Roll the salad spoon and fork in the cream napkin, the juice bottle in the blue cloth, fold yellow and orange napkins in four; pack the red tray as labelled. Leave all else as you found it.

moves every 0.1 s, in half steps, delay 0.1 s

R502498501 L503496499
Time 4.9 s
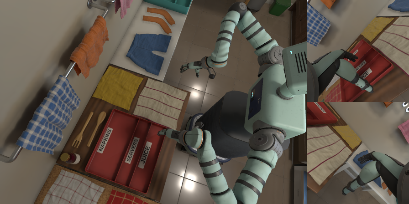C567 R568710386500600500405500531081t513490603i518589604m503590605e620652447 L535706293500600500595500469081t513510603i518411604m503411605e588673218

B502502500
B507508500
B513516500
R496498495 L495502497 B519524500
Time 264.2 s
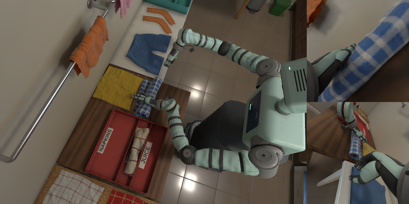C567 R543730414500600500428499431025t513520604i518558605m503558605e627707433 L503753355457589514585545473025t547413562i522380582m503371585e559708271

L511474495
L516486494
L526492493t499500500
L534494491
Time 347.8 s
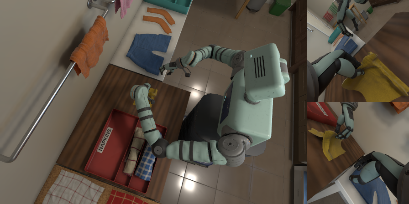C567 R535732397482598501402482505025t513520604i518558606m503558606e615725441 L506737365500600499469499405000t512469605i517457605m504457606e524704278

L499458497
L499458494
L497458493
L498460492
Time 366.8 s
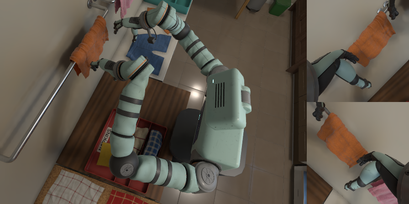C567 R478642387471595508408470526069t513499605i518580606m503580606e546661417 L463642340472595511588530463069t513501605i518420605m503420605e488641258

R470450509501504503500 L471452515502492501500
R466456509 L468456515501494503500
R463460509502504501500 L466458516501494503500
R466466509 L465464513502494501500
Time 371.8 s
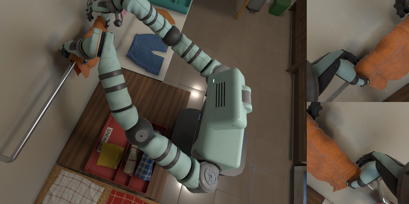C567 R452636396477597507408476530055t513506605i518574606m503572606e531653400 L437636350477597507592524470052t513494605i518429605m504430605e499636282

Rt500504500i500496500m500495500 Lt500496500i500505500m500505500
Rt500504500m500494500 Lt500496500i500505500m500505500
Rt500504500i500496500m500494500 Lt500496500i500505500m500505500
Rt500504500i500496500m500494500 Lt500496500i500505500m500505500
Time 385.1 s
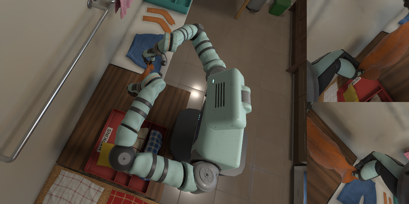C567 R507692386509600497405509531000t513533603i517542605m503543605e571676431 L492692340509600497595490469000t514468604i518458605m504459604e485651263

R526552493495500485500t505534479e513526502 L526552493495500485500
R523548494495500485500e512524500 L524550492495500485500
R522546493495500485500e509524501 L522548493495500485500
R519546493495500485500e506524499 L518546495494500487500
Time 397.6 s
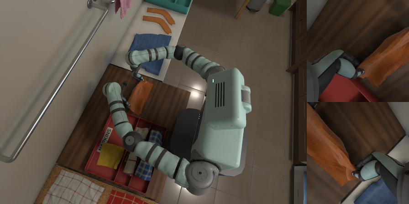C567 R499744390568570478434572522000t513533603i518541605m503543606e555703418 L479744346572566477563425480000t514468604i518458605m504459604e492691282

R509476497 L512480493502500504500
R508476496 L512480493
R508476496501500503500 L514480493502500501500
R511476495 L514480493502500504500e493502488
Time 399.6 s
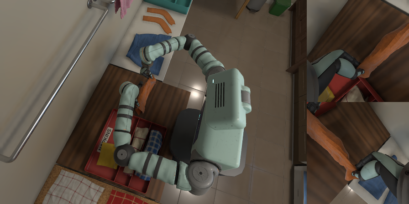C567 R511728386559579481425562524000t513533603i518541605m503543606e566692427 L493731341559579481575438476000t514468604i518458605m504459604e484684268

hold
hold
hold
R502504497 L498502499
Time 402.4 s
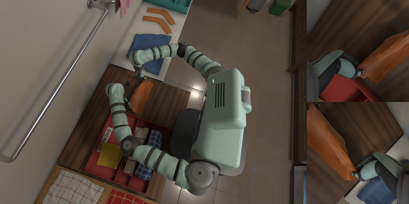C567 R503742389567571479432570522000t513533603i518541605m503543606e559701421 L481743345570568478565427479000t514468604i518458605m504459604e490691278

R490506501 L496504499
R490506501499500497500 L494504498499498497500
R490508501 L494506498
R490508501 L493506500499500497500
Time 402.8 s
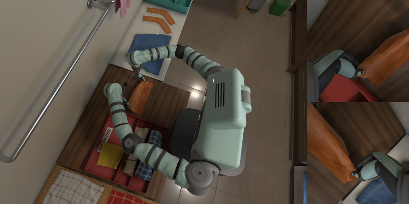C567 R500744389568570478434572521000t513533603i518541605m503543606e557702419 L479745345571566478563425480000t514468604i518458605m504459604e491692280

R491508503499500497500e487514484 L494506501
R491508503 L494504501499500497500
R493508500499500497500 L494504498
R497502498
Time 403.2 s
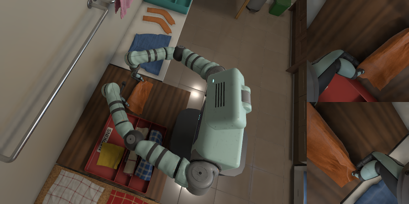C567 R498747391570568477435573521000t513533603i518541605m503543606e554705416 L477747346573564477561423480000t514468604i518458605m504459604e493692284

R499498497 L502498497
hold
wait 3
R501494498t504531483i497479488m501488493 Lt503469483i497522488m500509495
Rt502515493i499493496m500499497 L502494497t501485493i499508495m500499498
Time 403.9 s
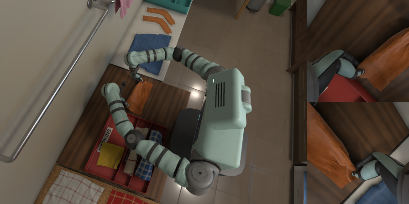C567 R498747391570568477435574521000t513533603i518541605m503543606e554705416 L477747346573565477561424480000t514468604i518458605m504459604e494692285

R501494498t500496500i500512501m500510499 L502492497t499504500i500489501m499488501
R501492498t500488501i500515500m501513500 Lt498511501i499486500m499487501
Rt500485501i499516499m501514500 L502494497t498514501i499484499m498485501
R502494497t500489501i499510499m500508500 L502492497t499511501i500490499m499491500
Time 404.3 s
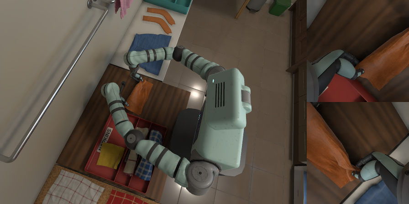C567 R497747391570568477435573521002t513533603i518547605m503548605e554704416 L477747346573564477561424480002t514467603i518454605m504453604e494692285

R499494497i500503500m500503500 L502492497501500503500t500504500i500496500m499496500
R499492497t500499500 L501492496
Li500501500m500501500
R500494500m500499500 L499494497i500501500
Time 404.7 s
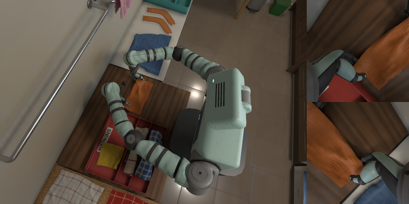C567 R497746391570568477435574521026t513520604i518559605m503558605e553704416 L477746346572565477562424480025t512479604i518441605m503442605e493691284

R496492499 L498492499501500503500
R490492501 L496492499501500506500
R486494503502500501500 L491492499503500507500
R481494504 L486492500503500507500
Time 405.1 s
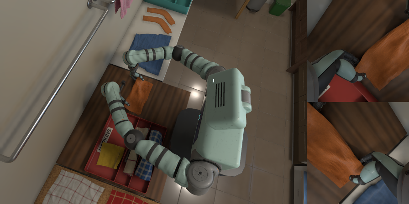C567 R496745391570568477435574521025t513520604i518558605m504557605e552703415 L476745347571567477564426480024t513479604i518442605m503442605e493691285

R477494506501500503500 L482492502503500507500
R477494506 L483492503
R486494503 L493494500501500503500
hold
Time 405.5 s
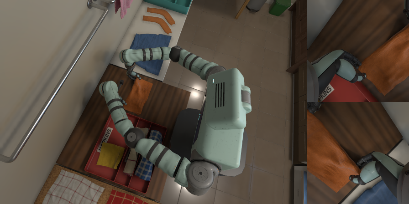C567 R490745393569569478435573521025t513520604i518558605m504557605e548703413 L471744348568570478567428478024t513479604i518442605m503442605e494689287

hold
hold
R494480501504498512500t500498500i500503500m500503500 L499482494505502511500
R489466505508494524500t500492500i500508500m500509500e511508505 L494468494507506522500
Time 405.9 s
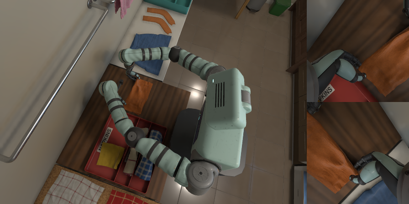C567 R490744393569569478434573521025t513520604i518558605m504557605e548702413 L471744348568570478567429478024t513479604i518442605m503442605e494689287

R492464502508492527500t500489500i500512500m500512500e516512508 L495464489510506525500
R494468501508490527500 L497466486511506524500
R498472499505486525500 L498466482509508523500
R501474498501482520500 L499466480508508520500
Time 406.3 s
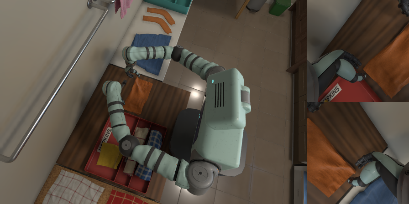C567 R487738394555582486420557521044t513512604i518568605m503568605e552704415 L469738346553583481578444471024t513479604i518442605m503442605e488687276

R504476498501480517500 L501468477510508518500
R505476496501478517500 L500468474510508518500
R506478494499476516500 L499468468510508518500
R506480494499476516500 L500466464510510518500
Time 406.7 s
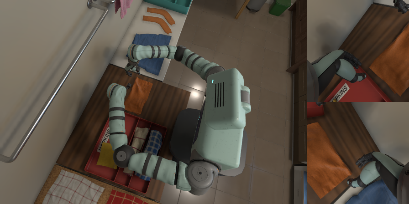C567 R487734395543590494410544508048t513509604i518570605m503570605e556706417 L468732342538591485583459462024t513479604i518442605m503442605e483685265

R508482496499476516500 L500466460508510517500
R509482494499476516500e515522495 L501468455508508517500e494502443
R509482494499476516500 L503468452510508518500
R512484493499476516500 L504468450510510518500
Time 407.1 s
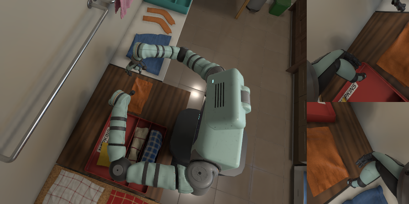C567 R488730394532595501406532490048t513509604i518570605m503570605e560709418 L467725334523597489585475454024t513479604i518442605m503442605e481683253

R515488491501478517500 L505470446508510517500
R515490491501478517500 L505472446507508514500
R511492495499486509500 L504480464504504508500
R504496498 L502492489501502503500
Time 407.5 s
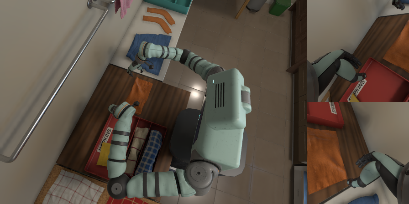C567 R490728393518598505406519473048t513509604i518570605m503570605e566714417 L468719322509599495584490447024t513479604i518442605m503442605e481683237

R500498500500500500500
hold
hold
R504496498
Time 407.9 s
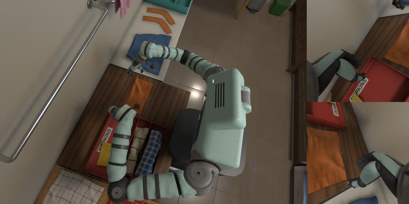C567 R490728393517598505406518471048t513509604i518570605m503570605e566714417 L467718321508600495584491446024t513479604i518442605m503442605e481682236

hold
R504498498
R504498498
hold
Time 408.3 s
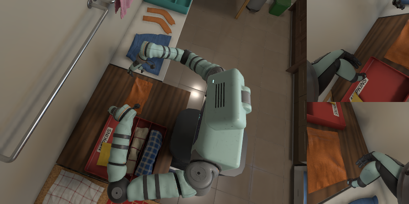C567 R491728393517598505406518471048t513509604i518570605m503570605e566714418 L468718321508600495584491446024t513479604i518442605m503442605e481682236

hold
R513490513499496502500 L511498512502514501500t500507500i500494500m500493500
R523486527498494503500 L520498528503528502500t500512500i500488500m500488500
R526486529498492506500e527506506 L523500534505532503500
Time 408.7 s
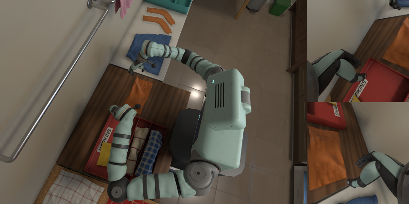C567 R492727395516599505406517469048t513509604i518570605m503570605e568714418 L469718323507600496579492440030t513482604i518440605m503439605e481683237

R526486529498492506500e526508505 L525504535505532503500
R526486526497492505500 L523506534503532502500
R523488523498492503500 L523508534503534502500
R523490523499492504500 L523508534505534503500
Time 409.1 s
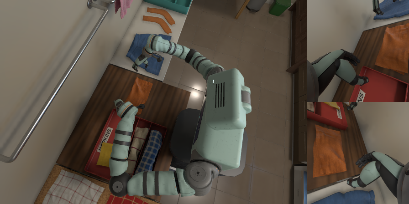C567 R498725401511599504408512463048t513509604i518570605m503570605e575715420 L474720332504600497562495422048t513491604i518431605m503431605e482688241

R523490523498492506500 L523510534505532503500
R523490520497494505500 L525512535503532502500
R523492520498494503500 L525514535503532502500
R522494517499492504500 L525514535503532502500
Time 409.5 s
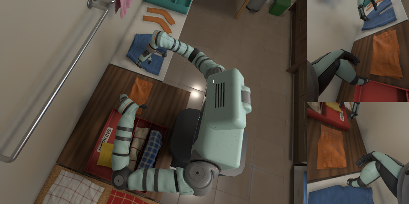C567 R502723407507600502409507458048t513509604i518570605m503570605e581715422 L479723340501600499540498408048t513491604i518430605m503430605e483693246

R521494516499492504500e515510495 L526514536503532502500
R522496514498494503500 L527520539503534502500
R524496514499494502500 L529526543502534501500
R526496512499494502500 L531532547500532500500
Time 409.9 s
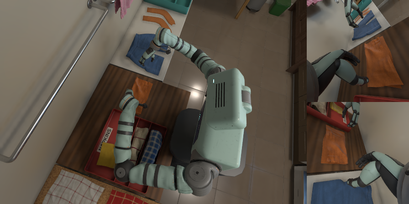C567 R506723410504600502412504454048t513509604i518570605m503570605e586716422 L483727348500600500518500402048t513491604i518430605m503430605e484697253

R526496512498496503500 L533534548500532500500
R522498510498496503500 L531536544500532500500
R519498508499494502500 L527538539500532500500
R514496504501494503500 L520536528502532501500
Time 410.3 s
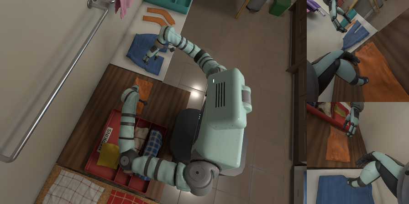C567 R512723414501600500414501449048t513509604i518570605m503570605e591717422 L491736360500600499490499401048t513491604i518430605m503430605e488701264

R509496501501496503500 L514532519502530501500
R506496499499496502500 L508530510500518500500
L505526503500508500500
L504522501
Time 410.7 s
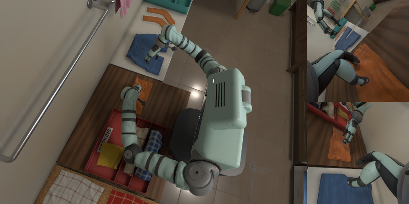C567 R514723414500600500415499447048t513509604i518570605m503570605e593717422 L493744365500600499472499404048t513491604i518430605m503430605e492705271

L503522499501502503500
L501520498501502503500
L501518498500502500500
hold
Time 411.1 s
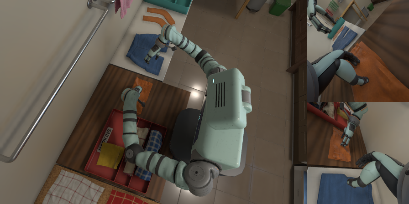C567 R514723414500600500415500447048t513509604i518570605m503570605e593717422 L494750365499600499470499405048t513491604i518430605m503430605e494708271

L504500498
hold
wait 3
R499496497
hold
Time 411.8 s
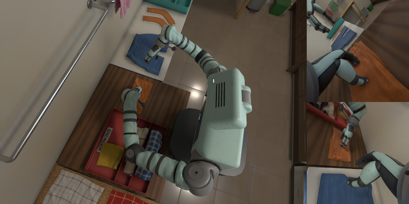C567 R514723414500600500415500447048t513509604i518570605m503570605e593717422 L494751365499600499470499405048t513491604i518430605m503430605e494709272

hold
R501498498
hold
R501496498
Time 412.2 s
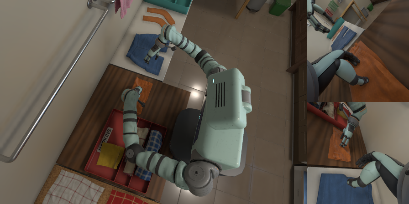C567 R513723415500600500415500447048t513509604i518570605m503570605e593717422 L494751365499600499470499405048t513491604i518430605m503430605e494709272

L499498497
L499500497
L501500498
L502500497
L502500497
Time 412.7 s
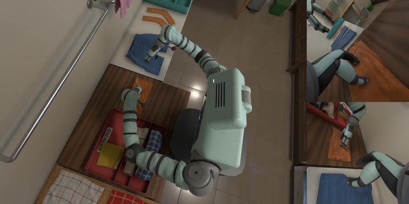C567 R513723415500600500415500447048t513509604i518570605m503570605e593717422 L494751365499600499470499405048t513491604i518430605m503430605e494709272

L501502498
hold
hold
hold
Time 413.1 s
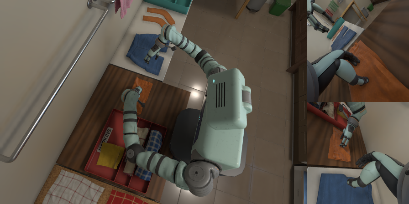C567 R513723415500600500415500447048t513509604i518570605m503570605e593717422 L494752365500600500470500405048t513491604i518431605m503431605e494709272

L502504497m500499501
hold
Lm501499501
Li501499501
Lm501498501
hold
Li500498500
L501504498
Lt500494500i500504499m500505500
L502502497i500504500
Li500505500
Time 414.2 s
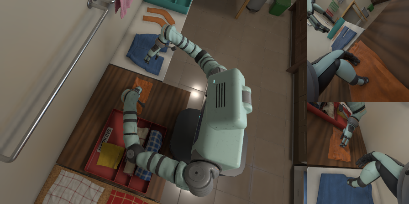C567 R513723415500600500415500447048t513509604i518570605m503570605e593717422 L494752365500600500470500405047t513490604i518431605m504431605e494709271

Lt500496500i500505500m500505500
Lt500496500i500505500m500505500
Li500505500m500505500
L499504497t500497500i500505500m500505500
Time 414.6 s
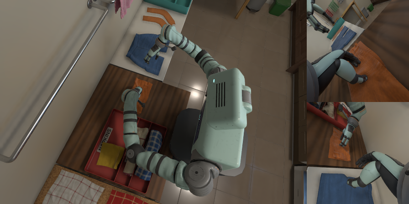C567 R513723415500600500415500447048t513509604i518570605m503570605e593717422 L494752365500600500470500405036t513485604i518435605m504437605e494709271

Lt500497500i500505500m500505500
Lt500497500i500505500m500505500
Lt500496500i500505500m500505500
Lt500496500i500506500m500505500
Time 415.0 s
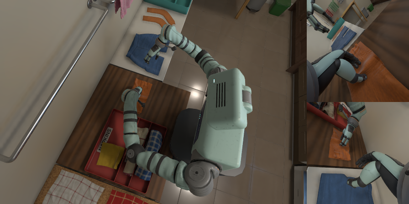C567 R513723415500600500415500447048t513509604i518570605m503570605e593717422 L494752366500600500470500405029t513482604i518438605m504442605e494709272

Lt500496500i500506500m500505500
Lt500496500i500506500m500505500
Lt500496500i500507500m500505500
Lt500496500i500507500m500505500
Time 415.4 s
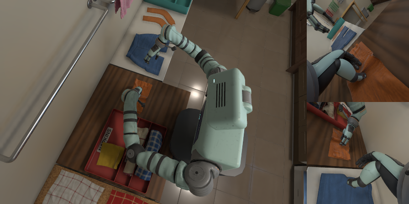C567 R513723415500600500415500447048t513509604i518570605m503570605e593717422 L494752366500600500470500405021t513478604i518443606m504448605e494709272

Lt500496500i500503499m500505500
Lt500496500i500501499m500505500
Lt500496500m500505500
Lt500495500i500499500m500505500
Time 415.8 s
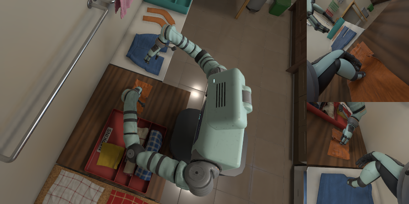C567 R513723415500600500415500447048t513509604i518570605m503570605e593717422 L494752365500600500470500405012t513475605i518447605m504453605e494709272

Lt500495500m500505500
L501504496t500494500m500500499
L501504496t500493499
Lt500490497i500505499m500504498
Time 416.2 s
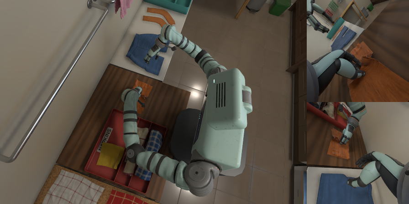C567 R513723415500600500415500447048t513509604i518570605m503570605e593717422 L494751365499600500470499405009t513473605i518446605m504456606e494709272

L501502498t502477490i499514495m500510496
L501502498t504467481i499522491m501515493
Lt505466479i499521490m501515492
L501504496
